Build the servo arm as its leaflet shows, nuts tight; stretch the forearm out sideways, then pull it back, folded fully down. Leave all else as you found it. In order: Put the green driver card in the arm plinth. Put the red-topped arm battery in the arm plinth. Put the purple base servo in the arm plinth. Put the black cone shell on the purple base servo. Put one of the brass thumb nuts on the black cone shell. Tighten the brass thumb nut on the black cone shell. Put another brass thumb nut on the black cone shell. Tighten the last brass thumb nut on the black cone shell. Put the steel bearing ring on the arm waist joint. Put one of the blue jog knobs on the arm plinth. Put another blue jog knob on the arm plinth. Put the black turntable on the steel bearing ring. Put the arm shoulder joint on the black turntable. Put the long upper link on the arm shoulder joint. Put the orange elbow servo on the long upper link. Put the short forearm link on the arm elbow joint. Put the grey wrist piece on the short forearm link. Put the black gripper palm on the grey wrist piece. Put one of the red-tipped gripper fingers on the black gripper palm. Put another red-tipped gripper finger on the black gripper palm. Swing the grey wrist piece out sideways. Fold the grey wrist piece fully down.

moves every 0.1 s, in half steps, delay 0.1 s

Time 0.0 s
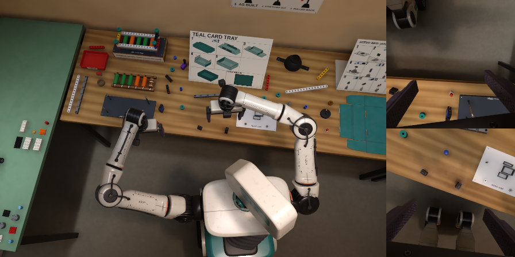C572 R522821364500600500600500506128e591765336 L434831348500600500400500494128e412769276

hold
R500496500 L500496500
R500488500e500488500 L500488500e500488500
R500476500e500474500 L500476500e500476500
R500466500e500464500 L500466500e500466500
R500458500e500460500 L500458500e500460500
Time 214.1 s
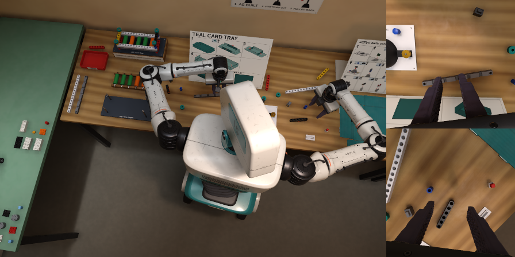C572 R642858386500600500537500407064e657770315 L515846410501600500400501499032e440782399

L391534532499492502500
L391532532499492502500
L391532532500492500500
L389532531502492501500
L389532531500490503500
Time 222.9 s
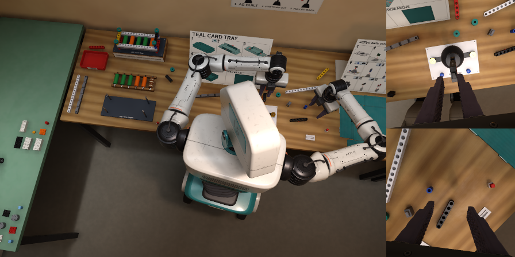C572 R642858386500600500537500407064e657771315 L567817392500600499599500483026e492764403

L402546479486510505500e413514521
L396554477485512507514e409516516
L393558477485512507500e408534508
L396562477485512507500e411542500
L402570479486512505500e416540494
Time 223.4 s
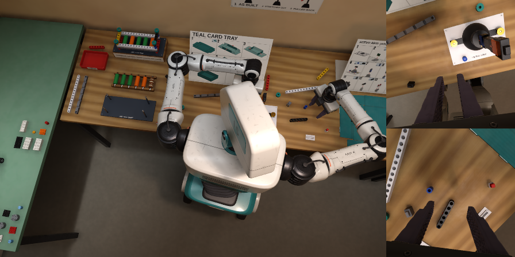C572 R642858386500600500537500407064e657770315 L540830386494599488596502472026e467771406

L409576479486510505500
L415580481489510505500
L415584481489510505500
L417584482488508503500
L418584483488508503500
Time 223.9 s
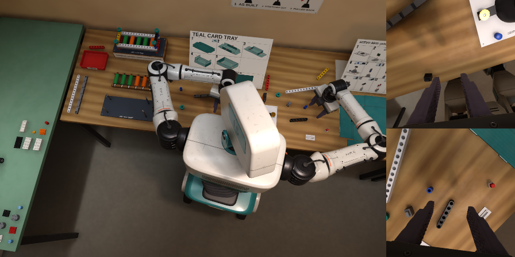C572 R642858386500600500537500407064e657770315 L517850381489597478593502463040e450780402

L420580484490510503500
L426574483492508501500
L445556487493506503500
L466534493496504502500
L484516498
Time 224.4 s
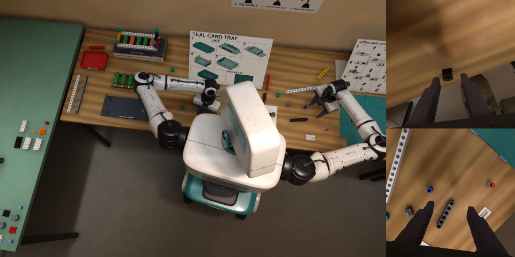C572 R642858386500600500537500407064e657770315 L497870377485594470590500456040e434788395

hold
hold
hold
L498510496
L497524490
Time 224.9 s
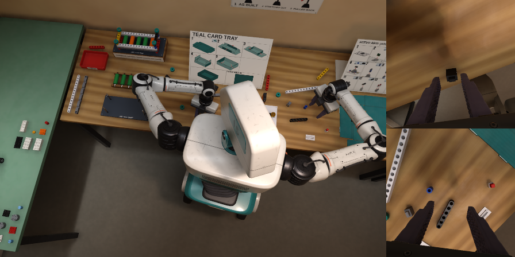C572 R642858386500600500537500407064e657770315 L495873377485594470590501456040e433788394

L497536488e502510497
L496540485e502512497
L498532489
L497518493498500499472
L500508497
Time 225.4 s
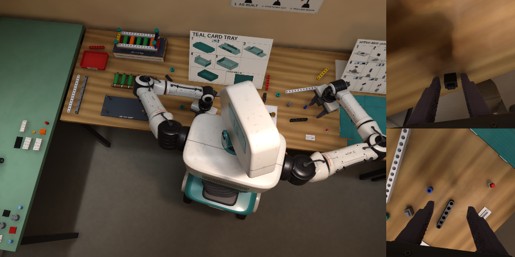C572 R642858386500600500537500407064e657771315 L494881374484594469590500456040e434792393

hold
hold
hold
hold
L500486500
L502468501502498501500
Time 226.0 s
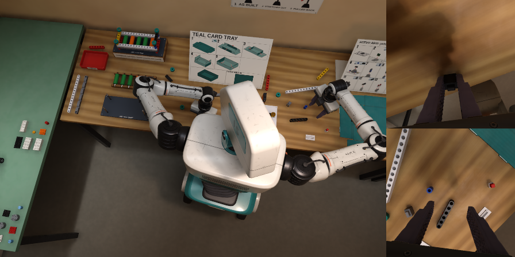C572 R642858386500600500537500407064e657770315 L494881373485594469590500456023e433792393

L515446503504490501500
L533430506506478499500
L557424514509462501500
L578424519510448503500
L591424521512440501500
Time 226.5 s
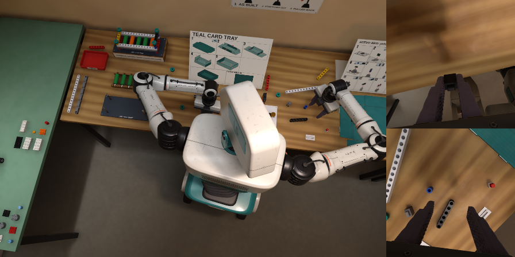C572 R642858386500600500537500407064e657770315 L506862376493596473599503483023e436786396

L592424522511436498500e547476527
L594424524510436497500
L596424525508436496500
L594424524504434495500
L594424524502434494500
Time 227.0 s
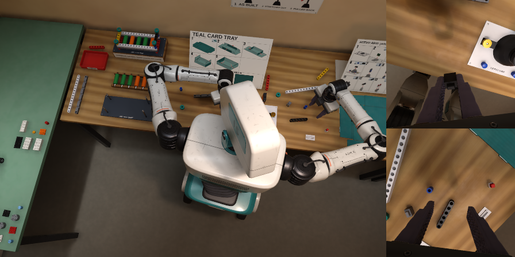C572 R642858386500600500537500407064e657770315 L529843382507598481593500538023e448781402

L594424524500434493500
L594424524499434492500
L594424524498436489500
L594424524497436488500e557462507
L590430523494438488500e554460504
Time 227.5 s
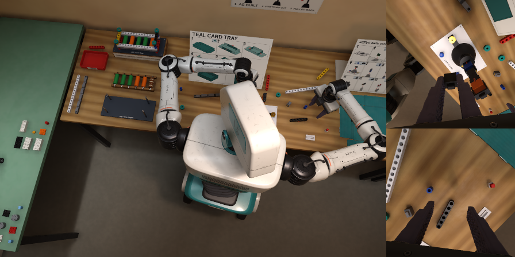C572 R642858386500600500537500407064e657770315 L558819389525596491547496588023e469771406

L581444521491444489500
L560478516493460490500
L536508511496476492500
L516526505498488496500
L504528501
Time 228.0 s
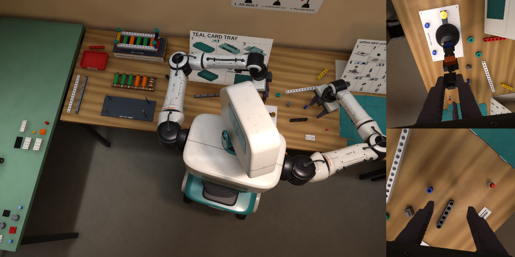C572 R642858386500600500537500407064e657771315 L572814392534594495516499599023e477768406

L500518500
hold
hold
L500502503
L502502504500498500500
L503504502
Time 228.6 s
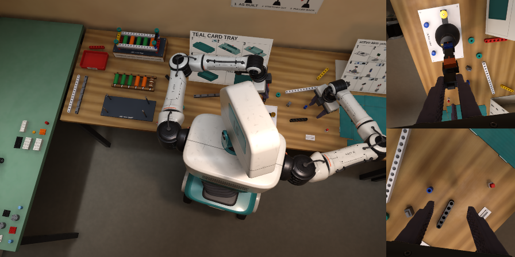C572 R642858386500600500537500407064e657771315 L573817392534594495515499599023e477770406

L502508501
L500512500
L500512500
L499516502
L499522502
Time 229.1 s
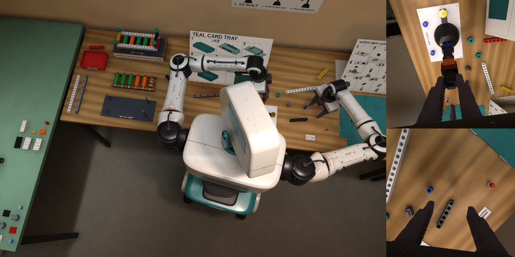C572 R642858386500600500537500407064e657771315 L573819393535594496514499599023e477771406

L497528500
L497534500500500503500
L497540500
L496544502
L496544502
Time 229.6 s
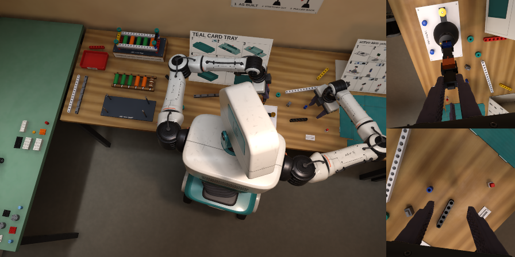C572 R641858385500600500537500407064e657771315 L573819393537593496514498599023e476772406

hold
hold
L494540501
L494536501
L496526502
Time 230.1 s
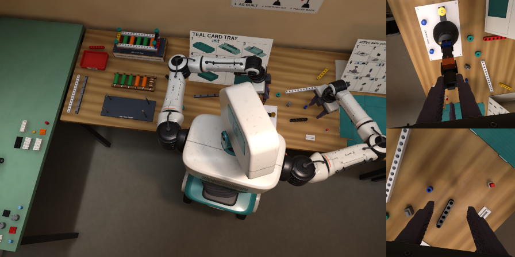C572 R641858385500600500537500407064e657771315 L573819393537593496514498599023e476772406

L497516500
L498506499
L498496499
L500492500
L500490500
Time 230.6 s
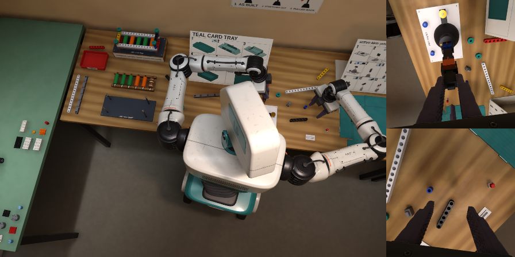C572 R642858386500600500537500407064e657771315 L573819393535594496514499599023e477771406

L500494500
hold
hold
hold
L497500500499502494500
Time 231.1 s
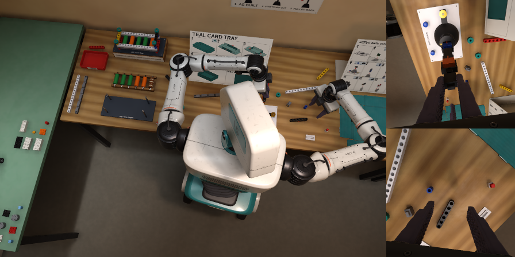C572 R642858386500600500537500407064e657771315 L573817393535594496514499599023e477771406

L496500499500504490500
L496502499
L500506500498500499500
L502510501
L500512500
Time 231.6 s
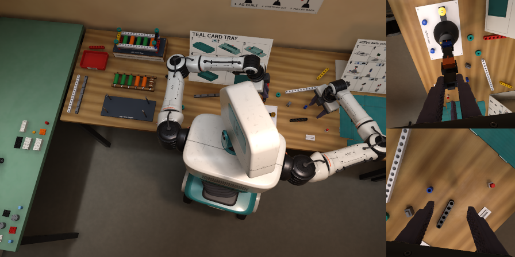C572 R642858386500600500537500407064e657771315 L573818393539592495516499599023e474773406

L500512500
L500514500
L500514500
L500514500
L497518500500500500500
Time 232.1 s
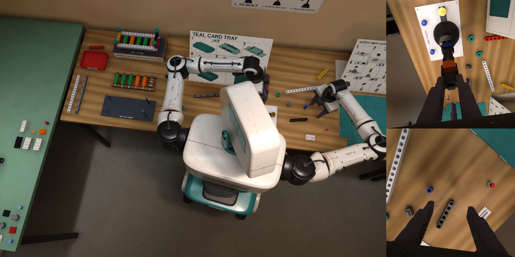C572 R642858386500600500537500407064e657771315 L573820393539592495516499599023e474774406

L497522500
hold
L500522500
hold
hold
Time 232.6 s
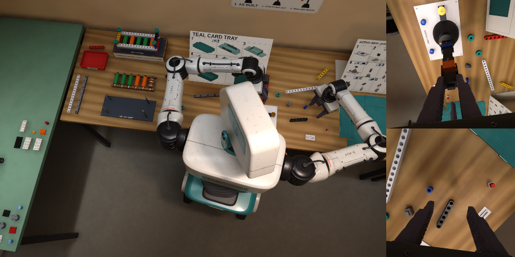C572 R641858386500600500537500407064e657771315 L573821393540591495516499599023e473775406

L500510500499500502500
L500502500500500500511
L500498500
hold
hold
R499502502500500500468 L501498498
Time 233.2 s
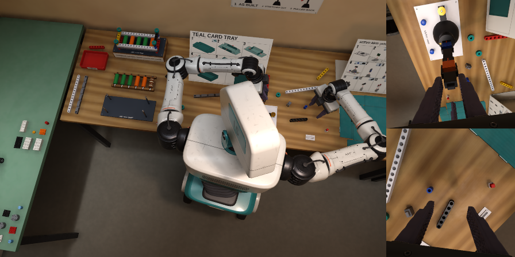C572 R642858386500600500537500407064e657771315 L573821393540591495516499599034e473775406

R487510511500494500500 L500486500
R471520523500484500500 L500470500
R448534541500474500500 L496454502e500470503
R430546556500464500500 L487446508500500503500e498464503
R421552561500458500500 L464468519503500507500e478474504
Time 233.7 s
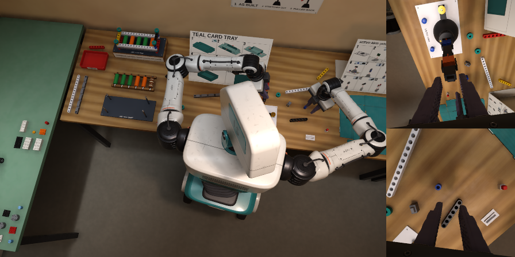C572 R635863391500600500547500412032e654773322 L572814393540591495516499599034e473771406

R424550561500460500500 L440502528502500511500
R442538547500470500500 L421530541499500514500
R463524530503482500500 L407548546500500517500
R483512513503492500500 L402556547502500518500
L403558549503500520500
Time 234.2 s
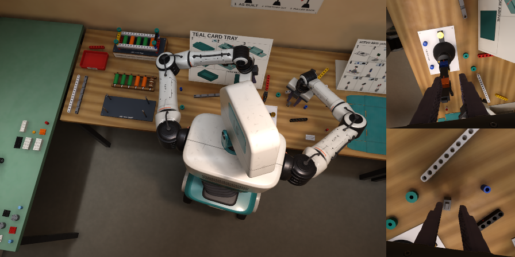C572 R618874405500600499572499431032e643780340 L555816402530595496516499599034e462770406

L403558549503500520500
L403556549502500518500
L400556549502500518500e445504485
L402556550504500518500
L407552546503500517500
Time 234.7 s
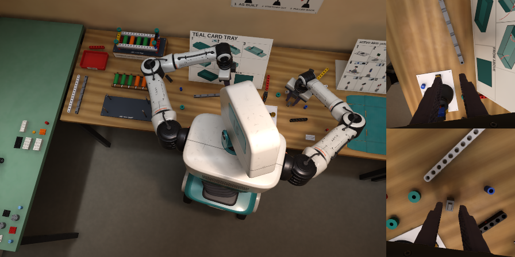C572 R618874405500600500573500431032e643780340 L525833417512599499516500599034e443773402

L415548542501500516500
L437536533502500514500
L459524520
R500500500 L480510510502498504500
hold
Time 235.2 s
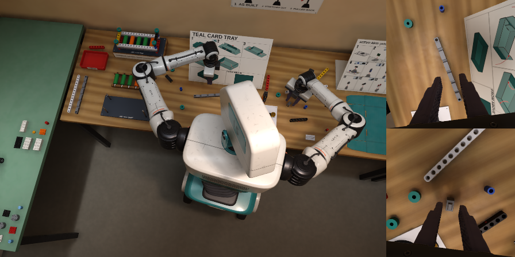C572 R618874405500600500573500431032e643780340 L508843426501600500516500599034e437775399

hold
hold
hold
R500510500
R499522502500498500500
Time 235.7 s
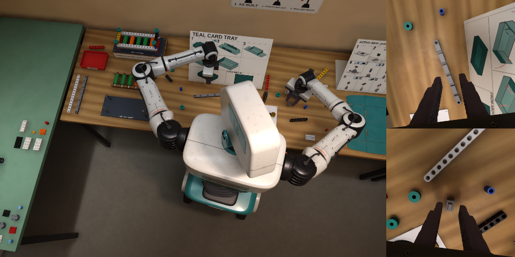C572 R618874405500600500573500431032e643780340 L507843427500600500516500599034e437775399

R497532500
R497536500
R500528500
R500516500502500501475
R500508500
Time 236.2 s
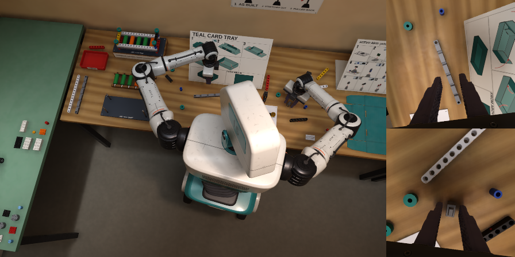C572 R617882406500600500573499432032e641784341 L507843427500600501516499599034e437775399

hold
hold
hold
hold
hold
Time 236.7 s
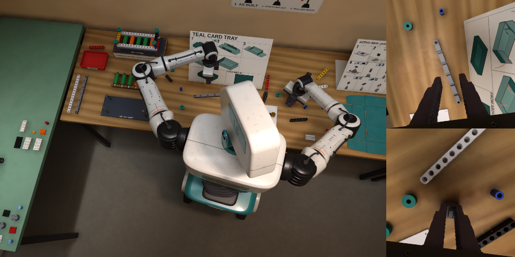C572 R617883406500600500573500432015e641785341 L507843427500600501516499599034e437775399

hold
R497484500
R496466499500498500500
R488438496500494500500
R479416492498492499500
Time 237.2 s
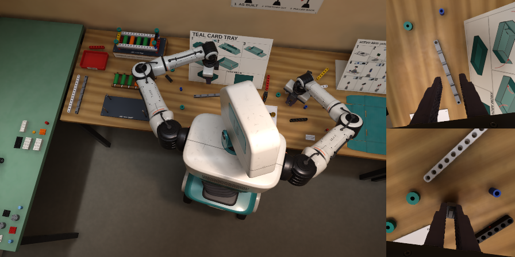C572 R616878405500600501574500433015e642783340 L507843427500600500516500599034e437775399

R467398491497488500500
R461392489499486502500
R459390488499484502500
R458390487497484500500
R458388487498484499500
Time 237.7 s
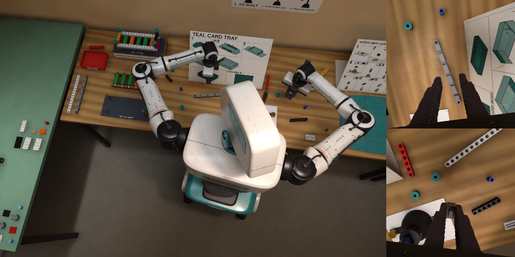C572 R607848403500600501582501443015e646771339 L507843427500600500516500599034e437775399

R457388488498484499500
R453392486497482500500e487448515
R449398485499480502500e484448515 Le500496500
R437408482499476502500
R423420477499470502500 L500500500
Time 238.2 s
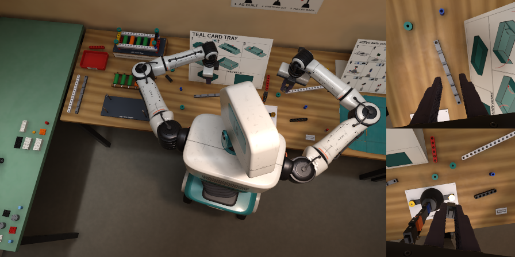C572 R594818399500600501591500458015e644757342 L507843427500600501516499599034e437776399

R417438475498468499500
R419454476498468499500
R437486482499476502500
R461516489499486502500
R484530495499494502500
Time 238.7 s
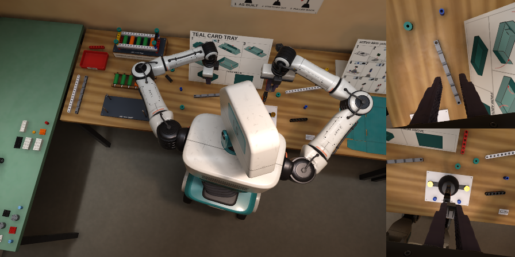C572 R574807393500600500599500484015e635750350 L507844427500600500516499599034e437775399

R496530499
R500518500
hold
hold
R500502500
R500506500
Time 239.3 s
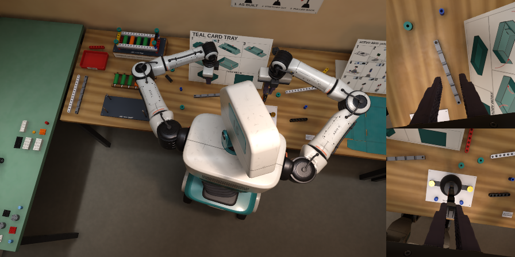C572 R572812393500600500599500485015e634752351 L507844427500600501516499599034e437775399

R500510500
R500512500
R501514498
R501514498
R503512500
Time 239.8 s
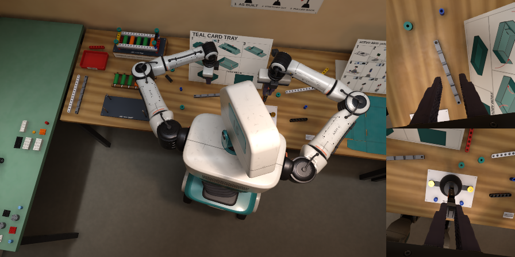C572 R572815393500600500599500485015e635754351 L507844427500600500516499599034e437775399

R506512499
R508518496
R508522496
R508522496
hold
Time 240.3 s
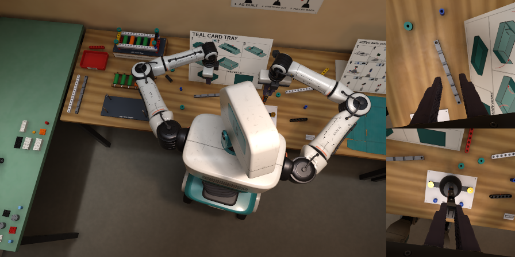C572 R573816393499600501599501485015e636755350 L507843426500600501516499599034e437775399

hold
R502510497498500499500
R501500498500500500511
R500498500
hold
hold
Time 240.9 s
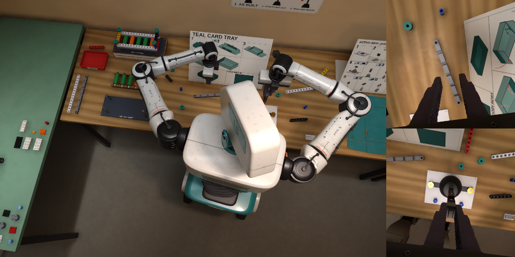C572 R573816393499600501599501485015e636755350 L507844427500600500516500599034e437775399

hold
R500498500
R500496500 L497502500500502500500
R500486500 L485508507500506500500
R500472500 L469516512500510500500
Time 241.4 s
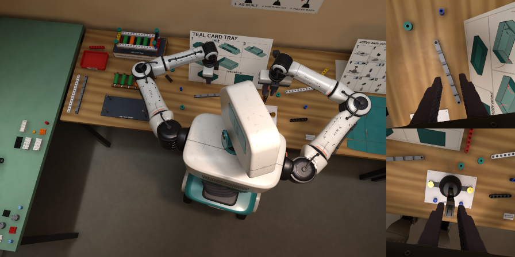C572 R573815392499600501599501485026e636754350 L507844427500600501517499599034e436775399

R504454501e499470494 L445530522500518500500
R514446498500502500500 L423542531500526500500
R538470495500506500500 L410548536500532500500
R562504496500510500500 L409548538500534500500
R583536494498514499500 L407550539500534500500
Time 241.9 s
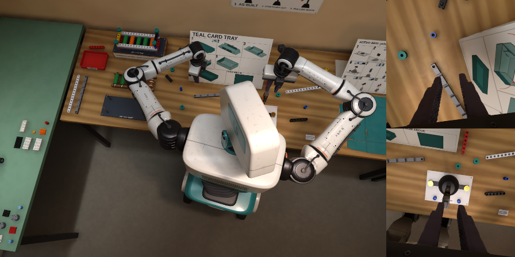C572 R577805392499600501599501483026e638749347 L490853434500600500536500593034e427777394

R596556493498516499500 L406550538502534501500e471498479
R600562491500516500500 L404550537502532501500
R600564491500516500500 L407548539503532500500
R600564491498516499500 L410548536500532500500
R602562492498518499500 L417544534500530500500
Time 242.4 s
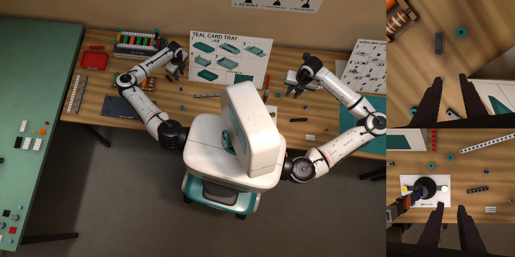C572 R603819390499600501595501469026e651758331 L464867445500600500563500577034e419778388

R602562492501518498500 L437532526502524501500
R600562491501516498500 L461520516502516501500
R597560491500514497500e514514461 L483510507
R589556493500514497500e509506470
R565540495500512500500e506506477
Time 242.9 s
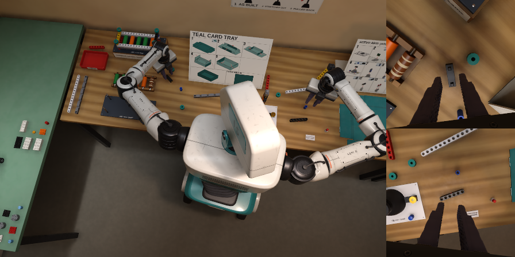C572 R634838387500600500588500453026e658765315 L449875451500600500577500564034e419781387

R542526496500508500500e503510490
R520512500
hold
hold
hold
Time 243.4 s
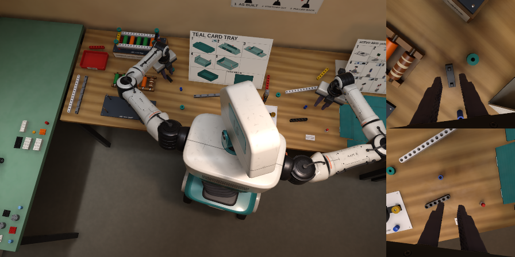C572 R642843386500600500586500449026e658766313 L449875451500600500577500564034e419781387

L500512500
R500500500 L500524500
L501536498
L500542497
L498532499502498501500
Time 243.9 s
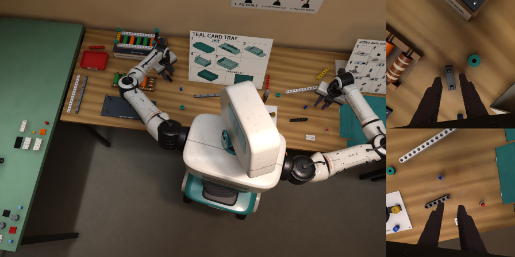C572 R642843386500600500586500449026e658766313 L450879451500600500577500564034e421783388

L500518500503498500473
L502508501
L500502500500500500500
hold
L500500500
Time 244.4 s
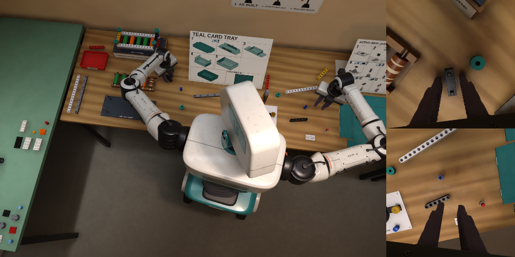C572 R642843386500600500586500449026e658766313 L450884451500600501576499565025e422785388

hold
hold
hold
L500486500
L503468500
L516448492500504500500
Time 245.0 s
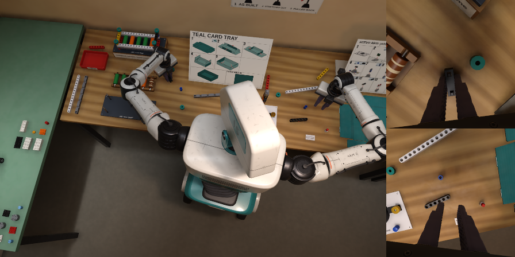C572 R642843386500600500586500449026e658766313 L450882451500600501576499565015e420784387

L534436483500508500500e484466498
L559434473498512499500
L579436463497516500500
L591440460499518502500
L595440457498518499500
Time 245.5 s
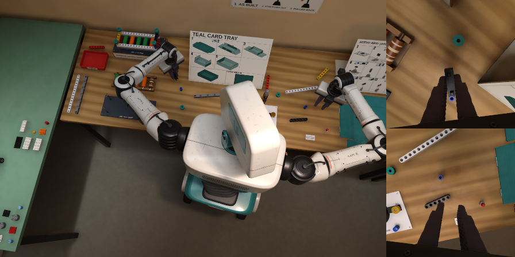C572 R642843386500600500586500449026e658766313 L462867445500600501582499558015e418778387

L596442456498518499500
L596442456498518499500
L598442457498520499500e539486531
L598440457498520499500e544480534
L596442456497518500500
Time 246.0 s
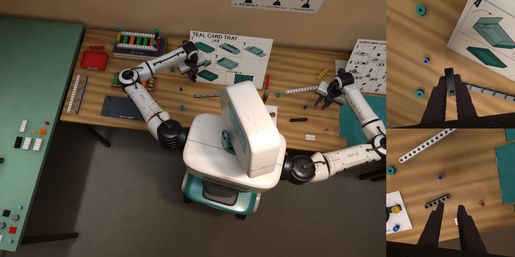C572 R642843386500600500586500449026e658766313 L491848431500600501592499540015e427773395

L594442455497518500500
L596440456500520500500
L596440456500520500500
L596442456500518500500
L596442456498518499500
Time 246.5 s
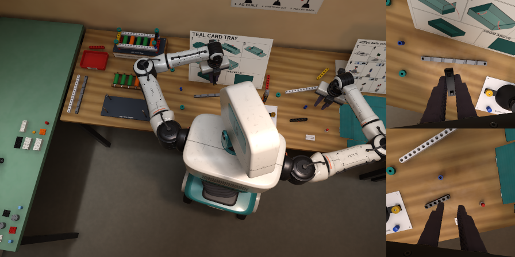C572 R642843386500600500586500449026e658766313 L515833419500600501597500525015e442770402

L595442457498520499500e589468520
L596442459500520500500e590464516
Re500500500 L598442457501518498500e594466506
L596442456500518497500e592468500
L595440457498520499500
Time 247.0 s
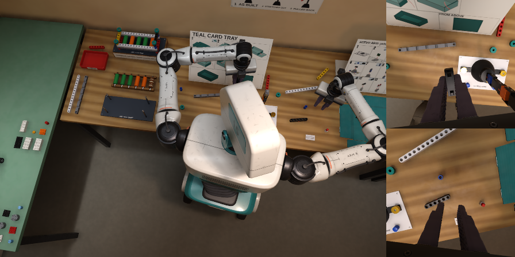C572 R642843386500600500586500449026e658766313 L542817407500600501600500507015e468761407

L595442457500520500500
L592448458501518498500e592450475
L583460461501516498500e575446471
L560488472501512498500
L539518484500508497500
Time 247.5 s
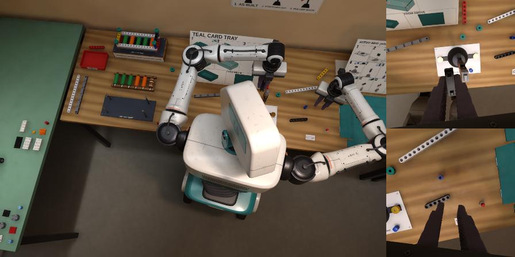C572 R642843386500600500586500449026e658765313 L569802394500600500599500487015e496748400

L519530494
L506528499
L500518500
hold
hold
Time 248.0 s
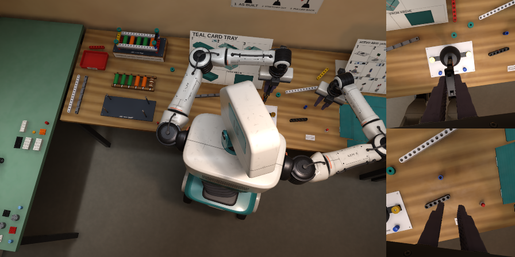C572 R642843386500600500586500449026e658765313 L572808393501600500599499485015e498752400

hold
L502500501
hold
L502504501
L502506501
L500510500
